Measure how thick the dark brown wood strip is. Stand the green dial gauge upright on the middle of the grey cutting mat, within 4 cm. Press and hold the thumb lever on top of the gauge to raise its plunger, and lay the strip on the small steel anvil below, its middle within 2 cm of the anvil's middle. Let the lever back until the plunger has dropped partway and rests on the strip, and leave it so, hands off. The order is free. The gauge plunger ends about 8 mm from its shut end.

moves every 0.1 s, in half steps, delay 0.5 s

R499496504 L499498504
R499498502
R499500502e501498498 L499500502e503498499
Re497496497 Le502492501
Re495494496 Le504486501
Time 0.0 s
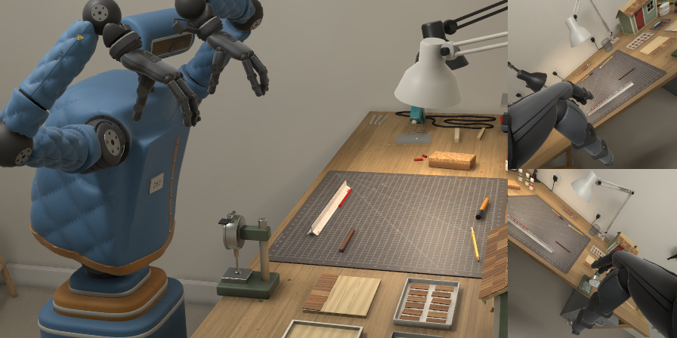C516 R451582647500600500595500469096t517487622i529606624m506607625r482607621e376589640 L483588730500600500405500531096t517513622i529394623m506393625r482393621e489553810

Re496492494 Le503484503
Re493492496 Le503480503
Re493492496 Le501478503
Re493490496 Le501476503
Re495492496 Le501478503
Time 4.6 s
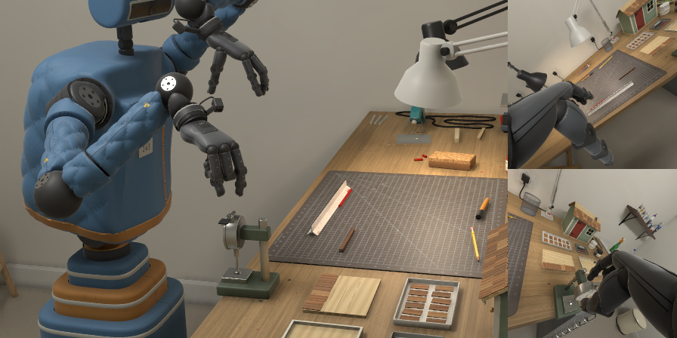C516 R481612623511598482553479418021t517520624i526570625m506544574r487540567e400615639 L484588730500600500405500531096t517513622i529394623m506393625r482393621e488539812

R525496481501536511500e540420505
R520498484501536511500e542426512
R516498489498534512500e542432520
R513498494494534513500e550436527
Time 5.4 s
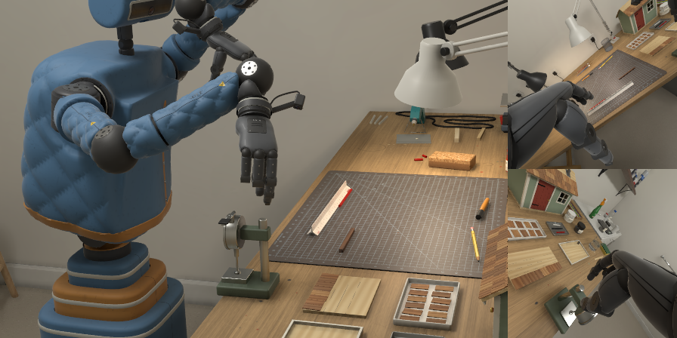C516 R496611612488599494505495400022t517520624i526572625m506544575r487540567e427594643 L484588730500600500405500531096t517513622i529394623m506393625r482393621e488539812

R490504509485530514500e551472549
R488504511484528516500e552484551
R488502511485524514500e547496548
R489502509489516509500e535498535
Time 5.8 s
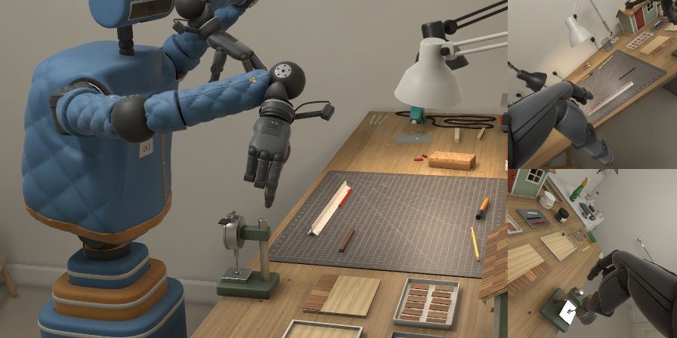C516 R498612610476597495479489403022t517520624i526572625m506544575r487540567e437581649 L484588730500600500405500531096t517513622i529394623m506393625r482393621e488539812

R491500508494508504500
hold
hold
hold
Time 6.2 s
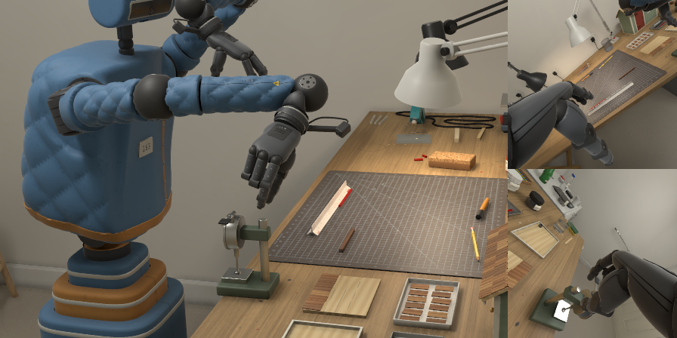C516 R496613611464593491459475412022t517520624i526572625m506544575r487540567e447574659 L483588730500600500405500531096t517513622i529394623m506393625r482393621e488539812

hold
hold
R494496504
R494494506
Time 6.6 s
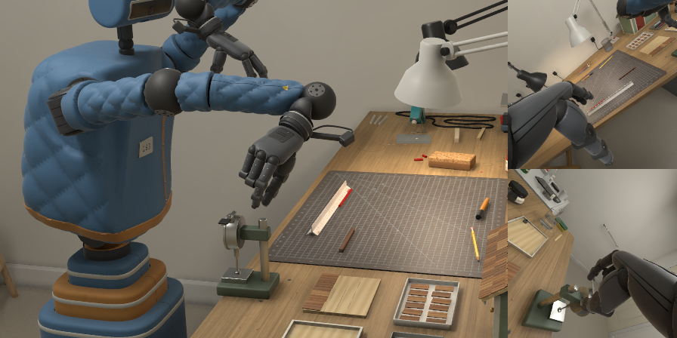C516 R495614612459591489453469417022t517520624i526572625m506544575r487540567e451573663 L483588730500600500405500531096t517513622i529394623m506393625r482393621e488539812

hold
R496494505
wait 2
R487516502
R479536499
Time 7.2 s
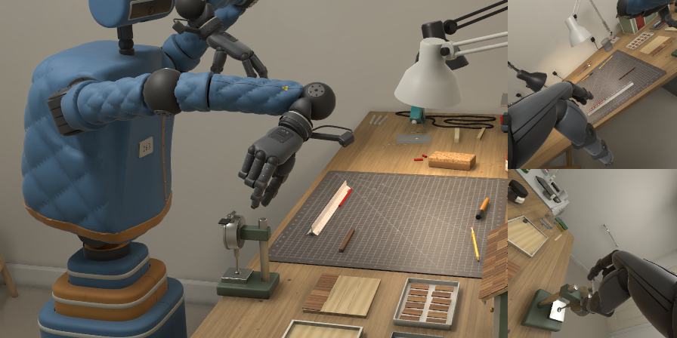C516 R495614612459590489454469417022t517520624i526572625m506544575r487540567e450573662 L483588730500600500405500531096t517513622i529394623m506393625r482393621e488539812

R476544496e489512484
R480540497
R481534500
R481530500
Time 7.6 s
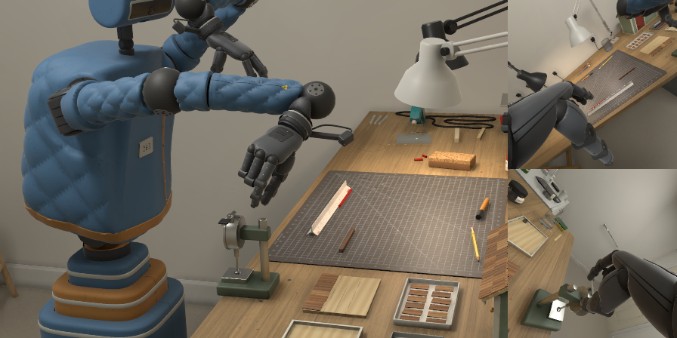C516 R494614613459590489454469417022t517520624i526572625m506544575r487540567e450573662 L484588730500600500405500531096t517513622i529394623m506393625r482393621e488539812

R487518500
hold
hold
hold
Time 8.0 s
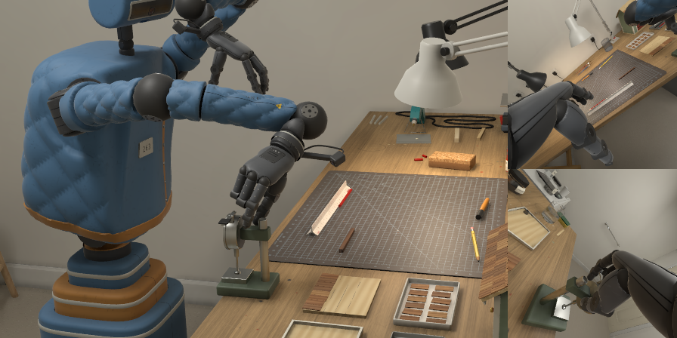C516 R490624611459590489454469417022t517520624i526572625m506544575r487540567e446574657 L484588730500600500405500531096t517513622i529394623m506393625r482393621e488539812

hold
hold
R497496501
hold
R499496502
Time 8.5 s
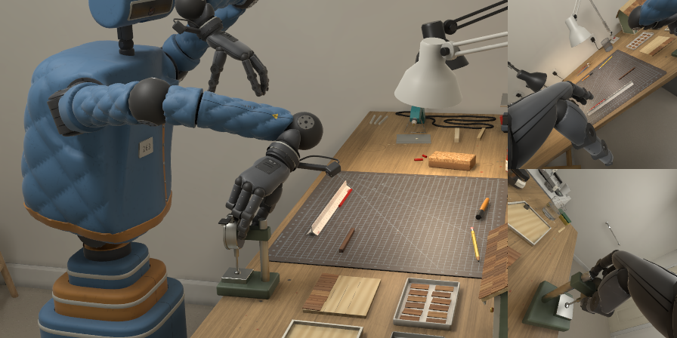C516 R488628611459590489454469417022t517520624i526572625m506544575r487540567e444576655 L483588730500600500405500531096t517513622i529394623m506393625r482393621e488539812

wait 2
Rt500503500i500498500
Rt500505500i500496500
Rt500505500i500495500
Rt500505500i500496500
Rt500504500i500496500
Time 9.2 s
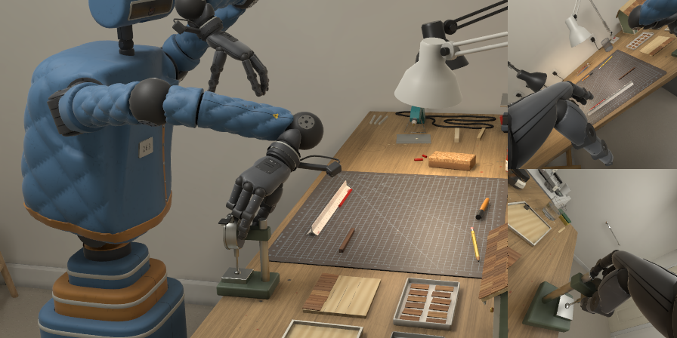C516 R489628611459590489454469417022t517520624i526572625m506544575r487540567e444576655 L484588730500600500405500531096t517513622i529394623m506393625r482393621e488539812

Rt500504500i500496500
Rt500504500i500495500
Rt500499500i500495500
Rt500501500i500499500
R497496503t501514496i499489496m500500498r500500498
